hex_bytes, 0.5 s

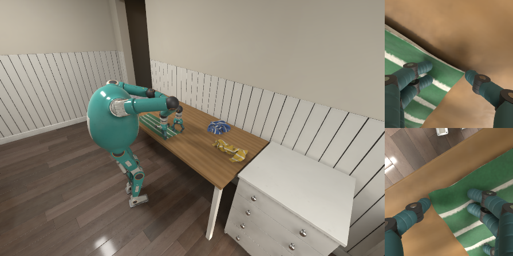R -213 846 1211, -1 100 5, -31 -5 95, 51, tips 0 -35 145, 12 34 147, -12 34 146. L -101 846 1310, -4 100 0, 96 4 -28, 46, tips 0 32 145, 12 -31 147, -12 -31 146. Base. Camera 1666, 2 52 85, 100 -5 0

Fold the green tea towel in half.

8027FE83180080080098C8008008008008008008008008008097FC852800800800A30800800800800800800800800800800800800
